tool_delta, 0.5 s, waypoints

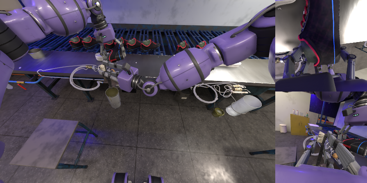R -160 285 372, -89 1 46, 46 0 89, 29. L -137 309 542, 25 97 2, 96 -25 13, 100. Camera 426, 0 77 64, 100 0 0

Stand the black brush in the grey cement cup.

R412502502501501499471 L500501497500501500490
